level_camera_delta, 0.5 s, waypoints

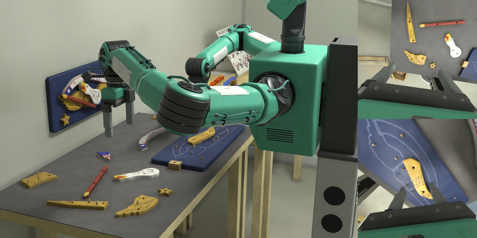R 82 612 1898, 7 100 3, -58 1 82, 60. L -169 467 1387, 0 100 0, 39 0 92, 110. Base. Camera 715, 0 31 95, 100 0 0

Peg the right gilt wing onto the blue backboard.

R497536495500484498500 L500500500500500500500 B500500500
